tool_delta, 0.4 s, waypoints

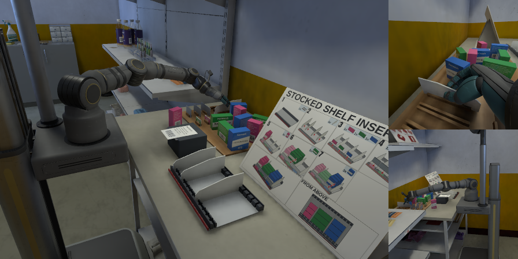R 170 436 1193, 66 69 31, 42 0 -91, 12, tips 13 27 105, 18 52 106, 3 52 106. Base. Camera 495, 1 44 90, 100 -3 0

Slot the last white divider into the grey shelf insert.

R494500505500500500488t500508500i500490500m500490500
